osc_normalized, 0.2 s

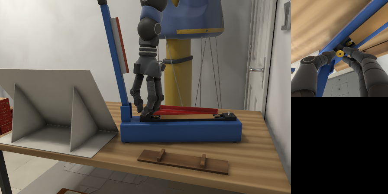R 253 -1004 112, -4 -13 -99, 97 -26 0, 19, tips 0 -22 176, 15 20 178, -15 20 178. Base. Camera 693 -1597 356, -57 78 -27, 81 58 -4

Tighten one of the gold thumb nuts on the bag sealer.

[-0.002, -0.001, -0.001, -0.002, 0.000, 0.175, 0.84, 0.000, 0.020, 0.000, 0.000, -0.023, 0.000, 0.000, -0.024, 0.000, 0.000, 0.000, 0.000]
